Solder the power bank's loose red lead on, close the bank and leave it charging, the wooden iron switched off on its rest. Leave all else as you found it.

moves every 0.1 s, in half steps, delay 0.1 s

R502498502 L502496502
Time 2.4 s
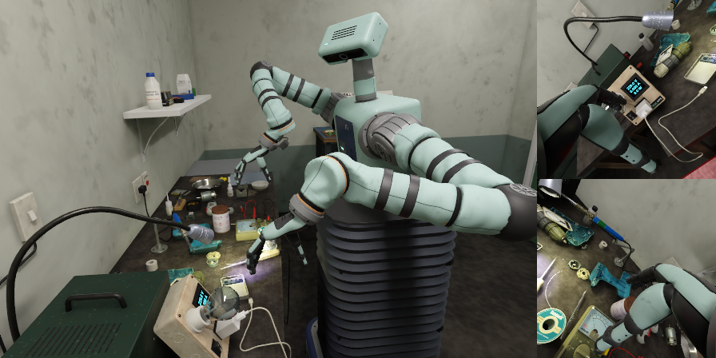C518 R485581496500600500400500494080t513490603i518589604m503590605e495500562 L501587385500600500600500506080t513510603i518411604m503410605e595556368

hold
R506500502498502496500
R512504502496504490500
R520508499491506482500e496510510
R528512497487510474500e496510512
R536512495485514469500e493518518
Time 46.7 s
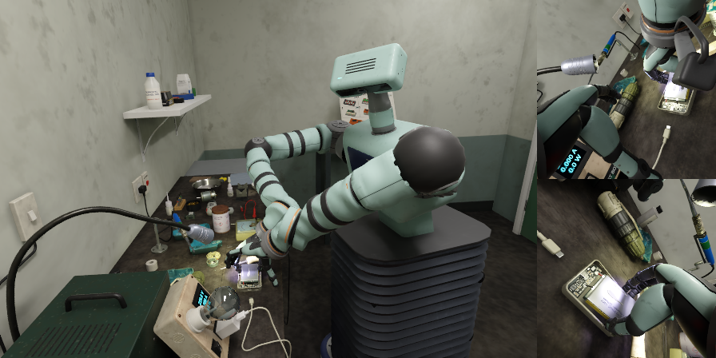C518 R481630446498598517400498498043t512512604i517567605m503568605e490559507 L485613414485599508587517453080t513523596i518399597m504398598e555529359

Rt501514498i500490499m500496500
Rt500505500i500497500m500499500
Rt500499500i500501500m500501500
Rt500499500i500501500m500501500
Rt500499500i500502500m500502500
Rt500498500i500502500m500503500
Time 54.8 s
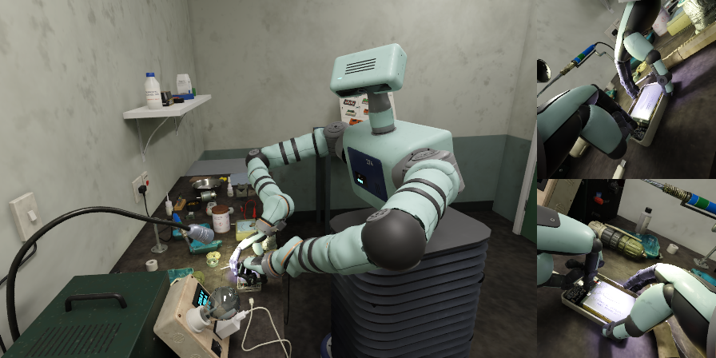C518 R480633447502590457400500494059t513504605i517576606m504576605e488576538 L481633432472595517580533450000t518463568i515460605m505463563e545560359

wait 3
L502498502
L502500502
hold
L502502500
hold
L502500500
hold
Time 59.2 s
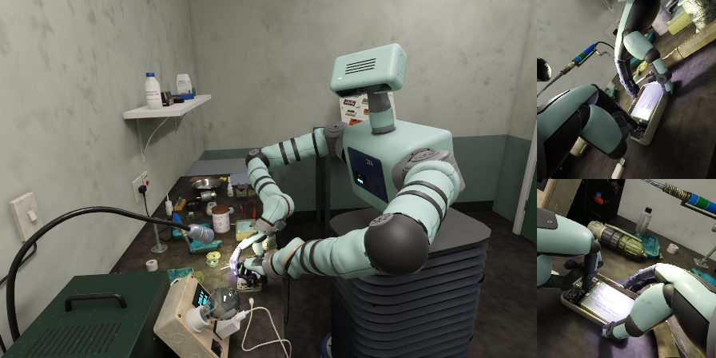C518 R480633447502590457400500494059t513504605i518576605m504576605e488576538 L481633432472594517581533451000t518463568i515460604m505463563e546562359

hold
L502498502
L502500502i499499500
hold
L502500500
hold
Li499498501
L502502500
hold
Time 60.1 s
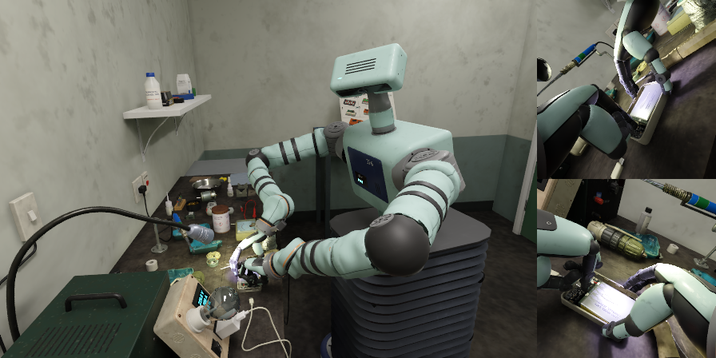C518 R480633447502590457400500494059t513504605i518576605m504576605e488576538 L482633432471594517581533451000t518463568i514460605m505463563e547562359

L502500502
L502500502
L504502500
L504500500
Li500501500
L502500502
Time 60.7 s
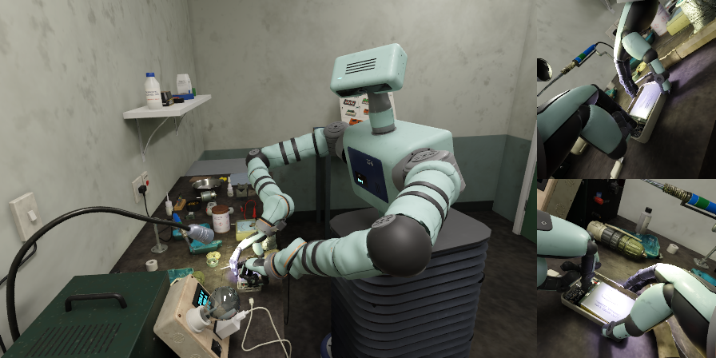C518 R480633447502590457400500494059t513504605i518576605m504576605e488576538 L482633432471594517581533451000t518463568i514458605m505463563e547562358

L504500502i500503499
L502500500
L500500498i500503499
L500500496i500503499
L500500496i500503499
L498500496
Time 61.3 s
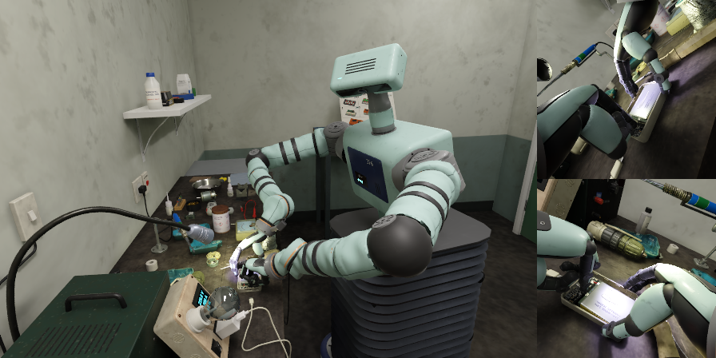C518 R480633447502590457400500494059t513504605i518576605m504576605e488576538 L482633432471594518581534451000t518463568i514459605m505463563e547562358

L498500496i500503499
L500500496i500503499
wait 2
L500500498
hold
Rt499516499 Li500503499
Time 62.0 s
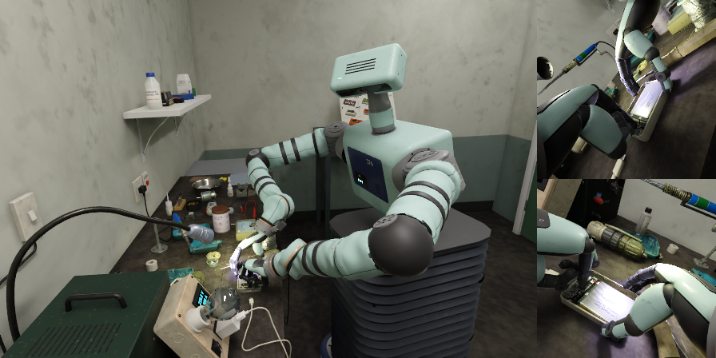C518 R480633447502590457400500494059t514504605i518576605m504576605e488576538 L482633431472594518581533451000t518463568i514459605m505463563e548562358

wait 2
Li500504499
L500500500
L500500502
L502500504
L502500506
L502500506
L504500504
L504500504i500502499
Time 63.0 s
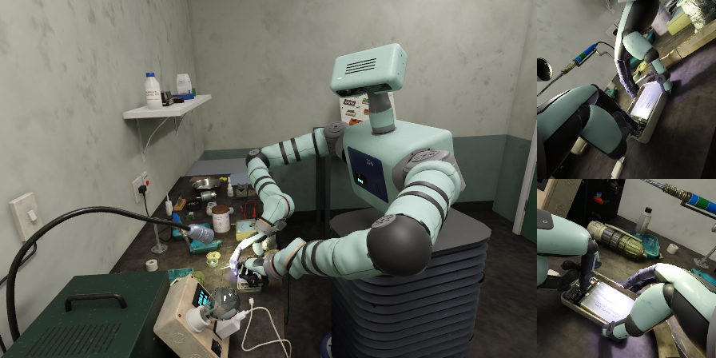C518 R480633447502590457400500494059t513504605i518576605m504576605e488576538 L482633432471594517581533451000t518463568i515461604m505463563e547562358

L504500504
hold
L504500502i501504499
Li500503499
hold
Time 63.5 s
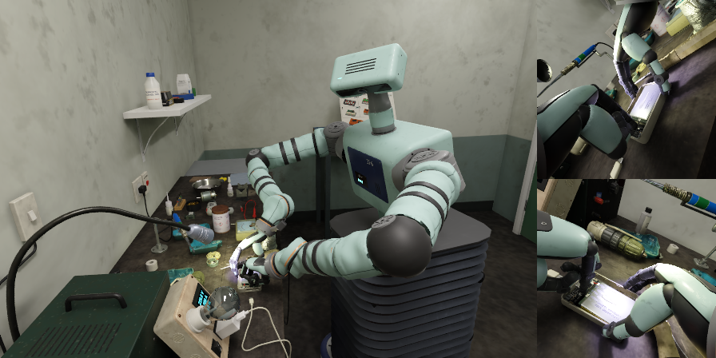C518 R480633447502590457400500494059t512504605i518576605m504576605e488576538 L483633432471594517581533451000t518463568i515461604m505463563e547563358

Li500502499
Li500501500
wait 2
L500494502
L498492502
L496494502
L494496502i500499500
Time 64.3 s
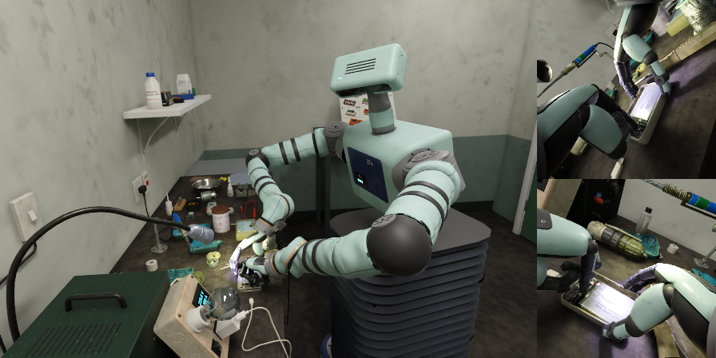C518 R480633447502590457400500494059t512504605i518576605m504576605e488576538 L482632432472594517581533451000t518463568i515461604m505463563e547562358

L494502502
L498506502
Li500500501
Li500499501
Rt502515499 Li500500501
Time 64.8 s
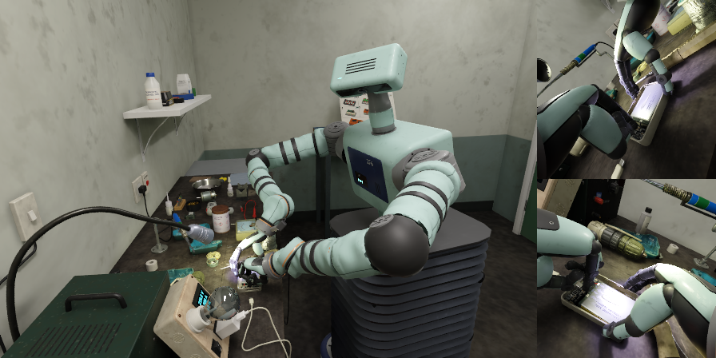C518 R481633447502590457400500494059t512504605i518576605m504576605e488576538 L481633432471594517581533451000t518463568i515461604m505463563e547563359

Li500498501
Li499498501
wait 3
Li499497501
L500500500
L500500498
Li499497501
L502500498
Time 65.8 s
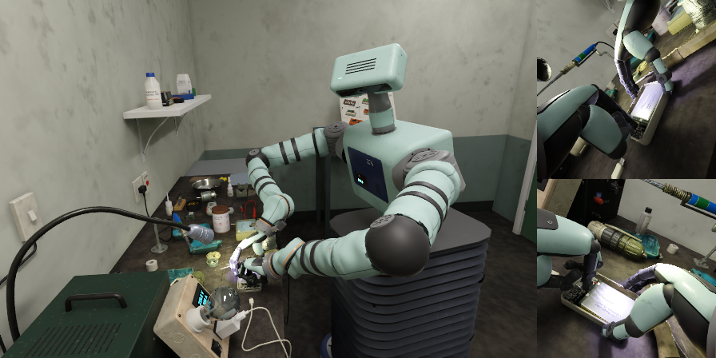C518 R480633447502590457400500494059t513504605i518576605m504576605e488576538 L481633432472594518581533451000t518463568i514459605m505463563e547563359

L502500498
L502500498
L500500498
L500500498i500501500
L502500498
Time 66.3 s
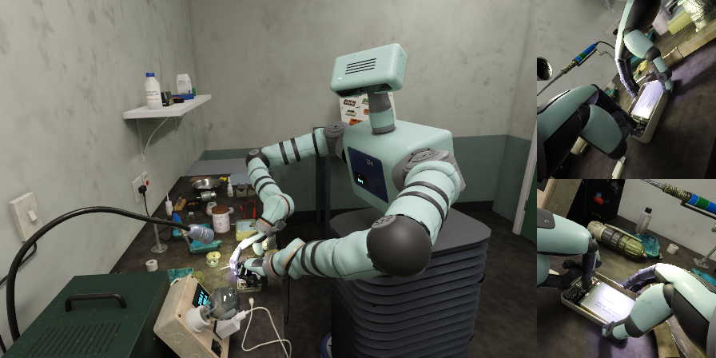C518 R480633447502590457400500494059t513504605i518576605m504576605e488576538 L481633431471594518581533451000t518463568i514458605m505463563e547563358

L502500496
Li500502499
L500500496
hold
L502500498i501506498
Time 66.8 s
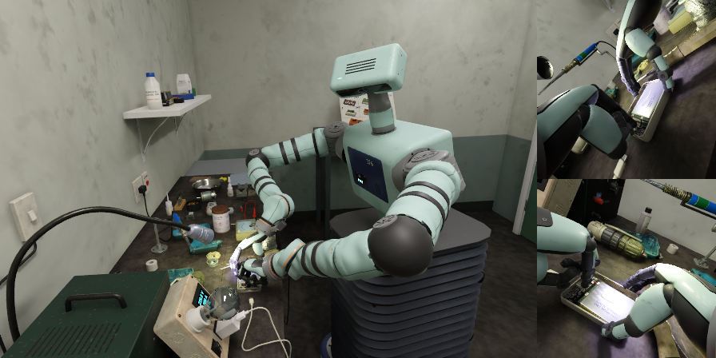C518 R480633447502590457400500494059t514504605i518576605m504576605e488577538 L481633431471594518580534451000t518463568i514457605m505463563e548562358

L502500498
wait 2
L502494502i500504499
L502488506
Rt499516499 L503484514i501504499
L503482522i500501500
L503488528i500499500
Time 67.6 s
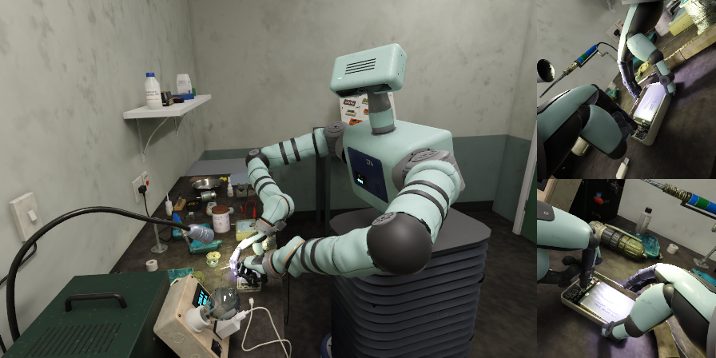C518 R480633447502590457400500494059t513504605i518576605m504576605e488576538 L481631432472594517581533451000t518463568i515462604m505463563e547561358

L503494534
L503498534i500498501
L501500528
L501504518
L502506508
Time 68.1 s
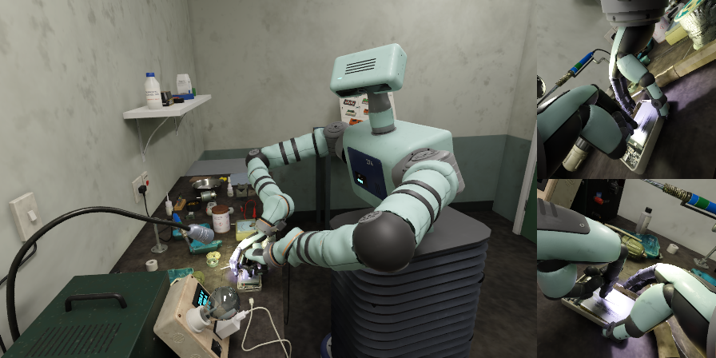C518 R480633447502590457400500494059t513504605i518576605m504576605e488576538 L482630440472594517581533451000t518463568i515460605m505463563e542563362

hold
L502500500
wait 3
Li499501500
L502502500
hold
hold
L500502498i499500500
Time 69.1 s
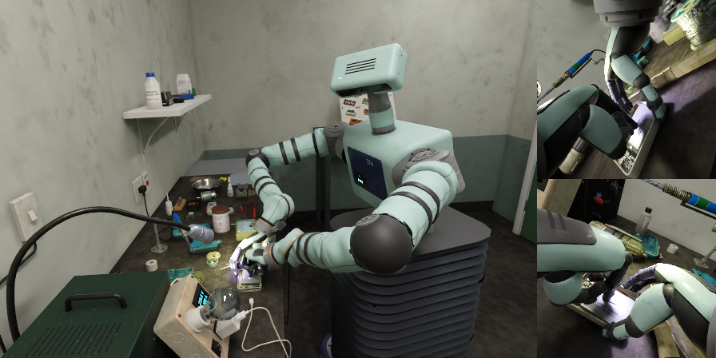C518 R480633447502590457400500494059t512504605i518576605m504576605e488576538 L482631441471594518580534451000t518463568i514460605m505463563e542564362

hold
L498502496
L496502496
hold
L498500498
L496502498
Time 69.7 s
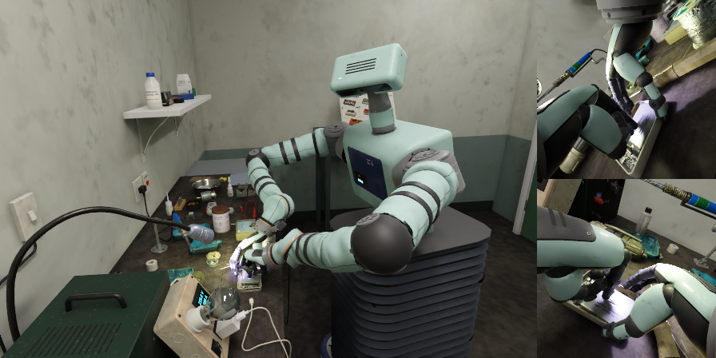C518 R480633447502590457400500494059t512504605i518576605m504576605e488576538 L481631440471594518580534451000t518463568i514460605m505463563e542564362

L496502498
hold
Rt502515499i499489500 L498502498
Li499499500
hold
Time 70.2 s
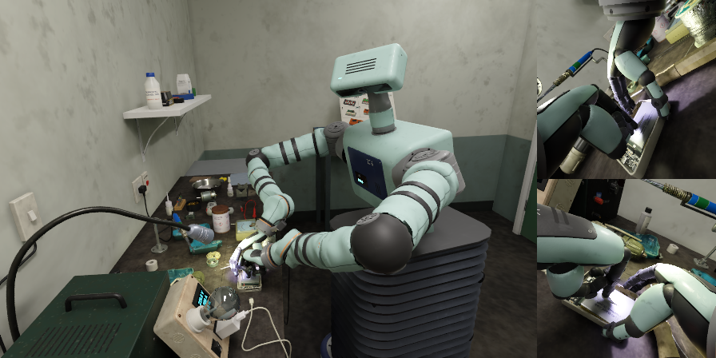C518 R480633447502590457400500494059t513504605i518576605m504576605e488576538 L480631440471594518580534451000t518463568i515461604m505463563e542564362

L500500500i499498500
hold
Li499498500
hold
L502494500
L502490498
L502488490
L503492478i500499500
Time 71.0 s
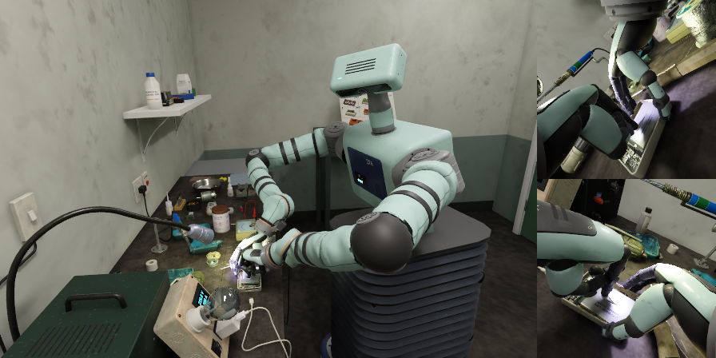C518 R480633447502590457400500494059t513504604i517576605m504576605e488576538 L480631439472594517581533451000t518463568i515461604m505463563e542563362

L503498472
Rt500516499m500493499 L503502472i500499500
L503506478i500499500
L502510488i500499500
L502508496i499498501
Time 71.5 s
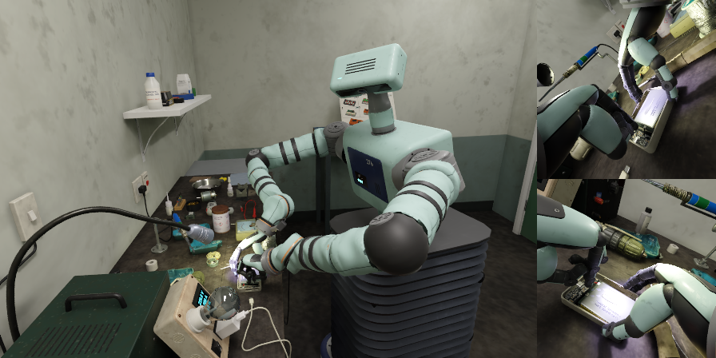C518 R480633447502590457400500494059t513504604i517576605m504576605e488576538 L481631433471594517581533451000t518463568i515462604m505463563e547562359

L502506500
L502504500i500499501
Li500499501
L502500502i500499500
Li500499500
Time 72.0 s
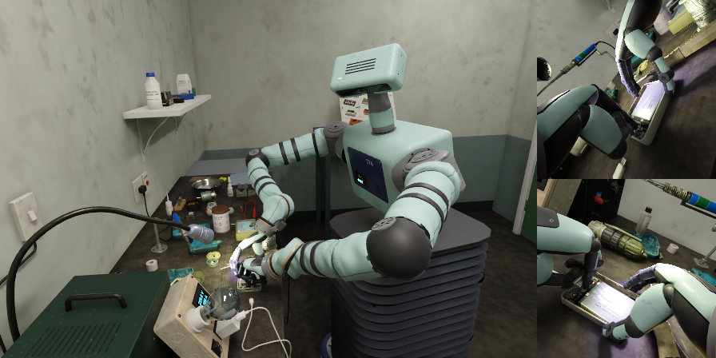C518 R480633447502590457400500494059t513504604i517576605m504576604e488576538 L481633432471594517581533451000t518463568i515461604m505463563e547564358

L500500502i499498501
hold
hold
hold
hold
L502502500
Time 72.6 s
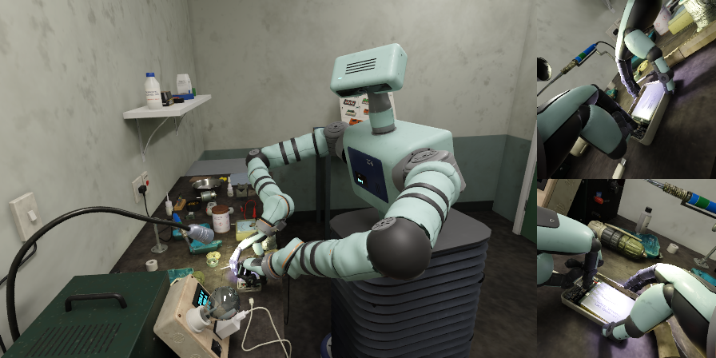C518 R481633447502590457400500494059t513504604i517576605m504576604e488576538 L481633432471594518581533451000t518463568i515460604m505463563e547564358

hold
L504502500
L504500500
hold
L504500500
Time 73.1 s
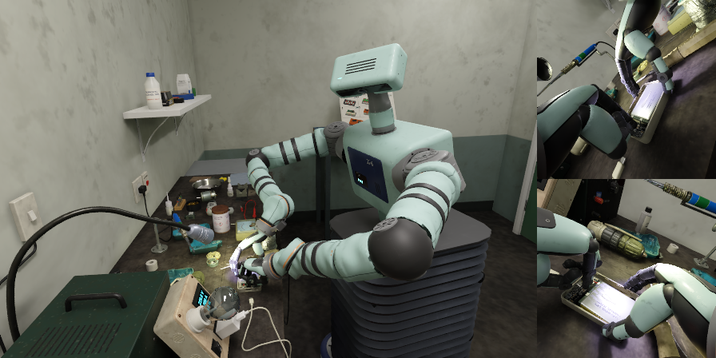C518 R481633447502590457400500494059t513504604i517576605m504576604e488576538 L481633432471594518581534451000t518463568i514458605m505463563e548564358

Li500501500
L504500500i500501500
L504500498i500502499
Li500503499
L502500498
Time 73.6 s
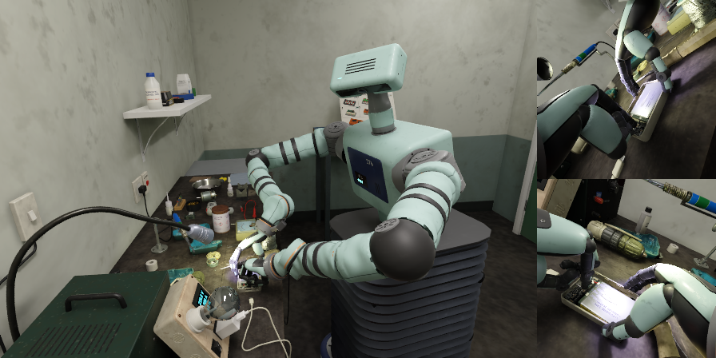C518 R481633447502590457400500494059t513504604i517576605m504576604e488576538 L482633431471594518581534451000t518463568i514457606m505463563e548564358

Li501506498
Rt499516500i501490501m499493500 L504502498i500503499
L504500496i501504499
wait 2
L502500498i501506498
Li501507498
hold
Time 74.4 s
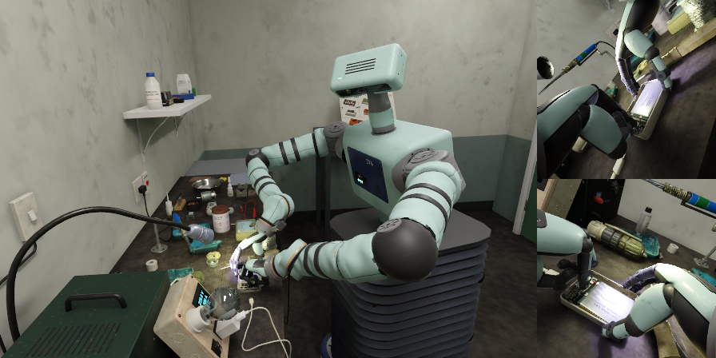C518 R481633447502590457400500494059t513504605i519576606m504576605e488576538 L482633431471594518580534451000t518463568i515457606m505463563e549564357

Li500507497
Li500506498
hold
Li501505498
L500494502
L498490504
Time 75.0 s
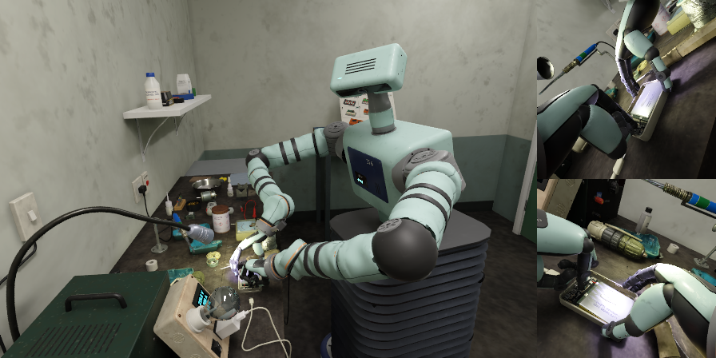C518 R481633447502590457400500494059t513504605i519575606m504576605e488576538 L482633431471594518581534451000t518463568i514460605m505463563e549564357

L498486510
L501482522
L503484532i499498501
L503492538i499497501
Rt501516499i498490500 L503498538i499496502
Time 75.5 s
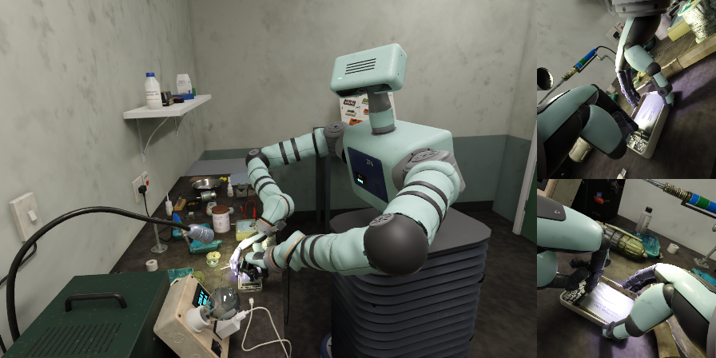C518 R481633447502590457400500494059t512504605i519575606m504576605e488576538 L482630436472594517581533451000t518463568i515463603m505463563e546562359

L501502530
L501506520i500499501
L502508510i500499500
L502506504i500499500
hold
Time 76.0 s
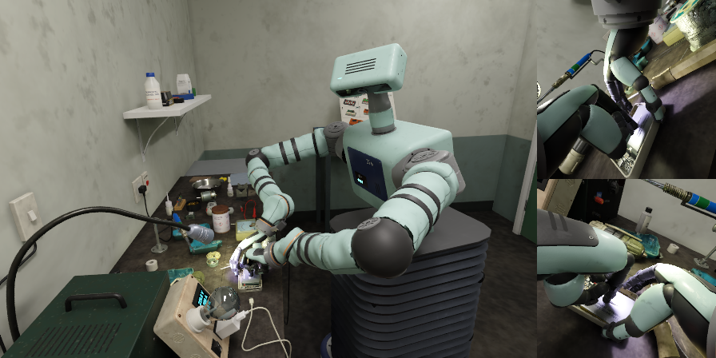C518 R481633447502590457400500494059t512504605i518575606m504576605e488576538 L482631441471594517581534451000t518463568i515461604m505463563e542565362

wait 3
L502506502
hold
hold
L500506500
L498506500
L498506500
L498506500
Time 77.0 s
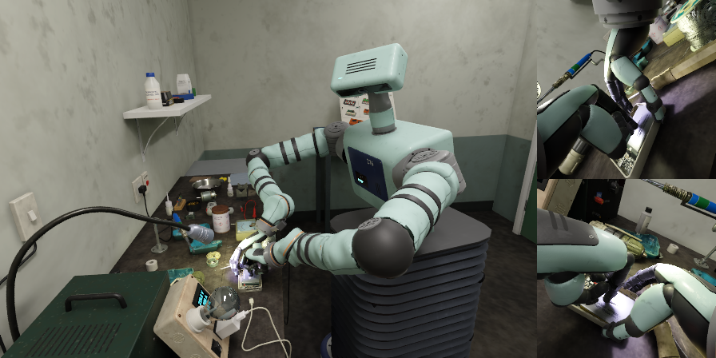C518 R481633447502590457400500494059t513504605i518575606m504576605e488576538 L482631441471594518580534451000t518463568i515461604m505463563e542565362

L498506498
L496506498
hold
L496506498
hold
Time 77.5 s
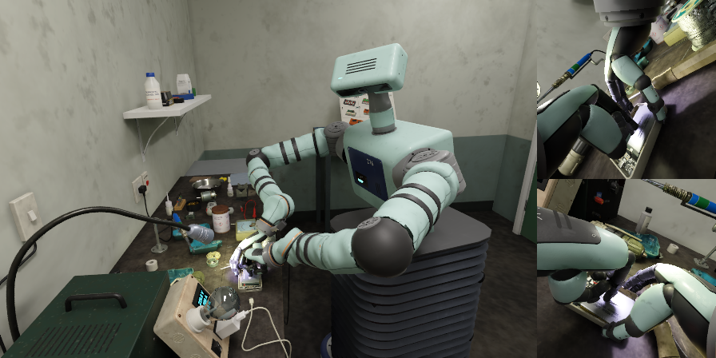C518 R481633447502590457400500494059t513504605i518575606m504576605e488576538 L481631441471594518580534451000t518463568i515462603m505463563e542565362

L498506498i499498501
Li499499500
hold
Li500501500
Li500499500
Li500501500
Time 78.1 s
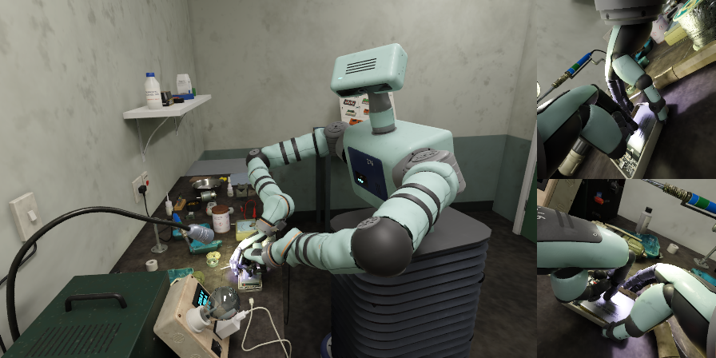C518 R481633447502590457400500494059t513504605i518575606m504576605e488576538 L481631441471594518580534451000t518463568i515463603m505463563e542565362

Li500499500
Li500500499
L498504500
L496504498
L496506498i500498500
L496504498i499498500
L496504500i499497501
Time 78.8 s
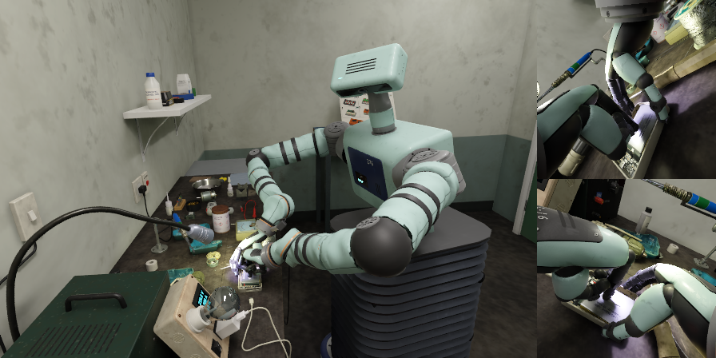C518 R481633447502590457400500494059t513504605i518575606m504576605e488576538 L480631441471594518580534451000t517464568i515464603m505463563e542565363

L494504500i499497501
Li499496501
L498504500i499495501
L498504500
Li499494502
Li499495501
Li499494502
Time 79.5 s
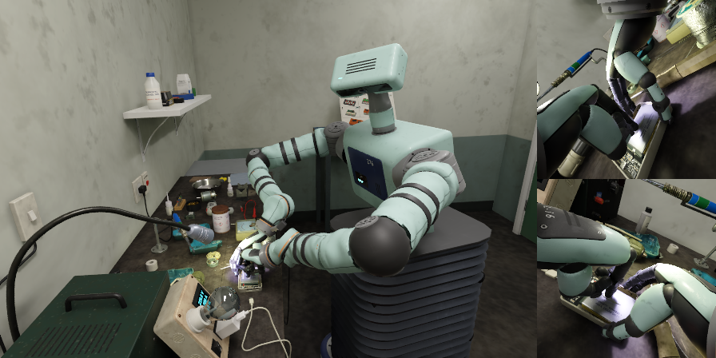C518 R481633447502590457400500494059t513504605i518575606m504576605e488576538 L479631441471594518581534451000t518463568i515463604m505463563e541565363

Li498493502
hold
L500494500i498493502
L500490496i498493502
L499490486i499497501
L501494470498500498500i500503499
L501500462
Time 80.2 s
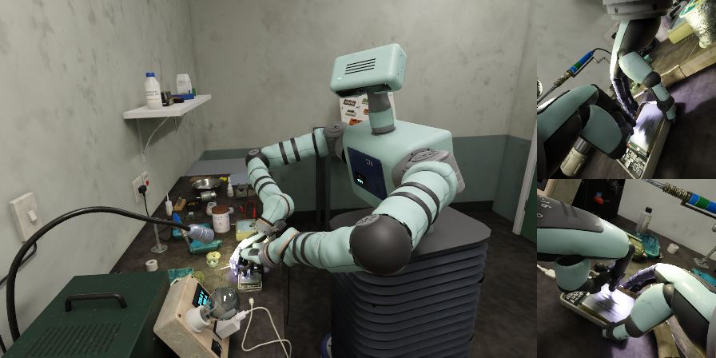C518 R481633447502590457400500494059t513504605i518575606m504576605e488576538 L479630439472594517581533451000t518463568i514455606m505463563e542564362

L501504464i501504499
L501506474498502500500
L500506488
L500508500500500500500
L502508504
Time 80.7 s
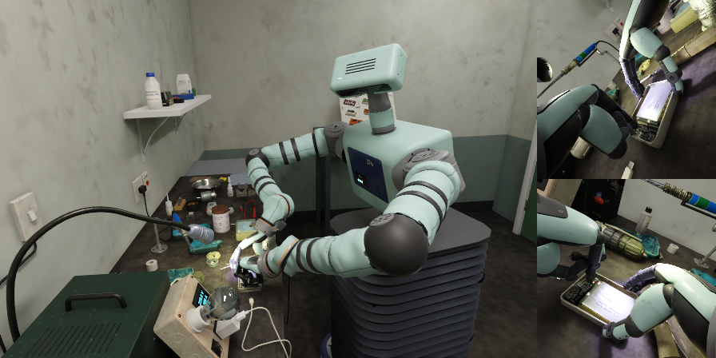C518 R481633447502590457400500494059t513504605i518575606m504576605e488576538 L479632431473595516580532450000t518463568i515460605m505463563e546562359

L502506502
hold
L504504500
L504504498
L504502498
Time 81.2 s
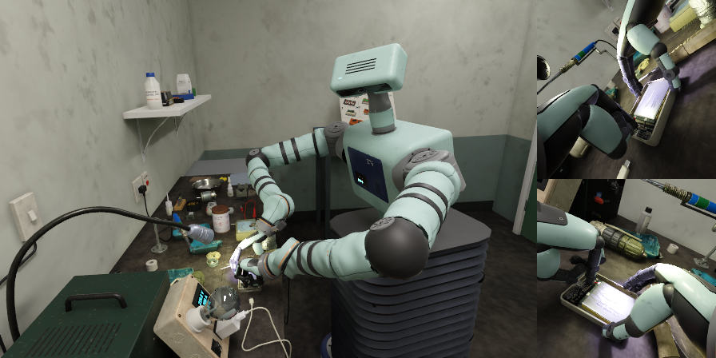C518 R481633447502590457400500494059t513504605i518575606m504576605e488576538 L479633431472595517580532450000t518463568i515459605m505463563e547564359

L504502498i500502499
L504502498
L506502498
Li500503499
hold
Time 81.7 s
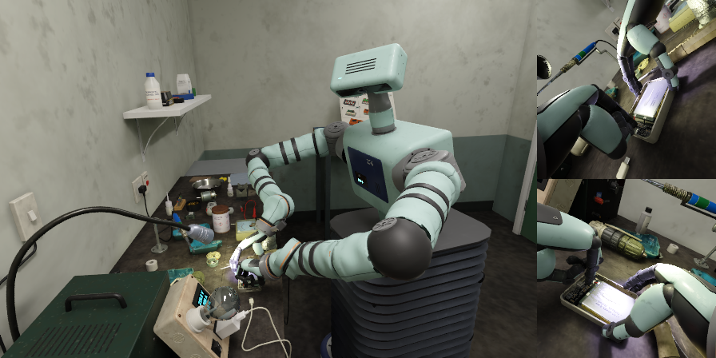C518 R481633447502590457400500494059t513504605i518575606m504576605e488576538 L480633431472595517580532450000t518463568i514457605m505463563e547564358

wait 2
Li500504499
L502500500i500505499
hold
L504498500i501507498
Li501506498
Li501506498
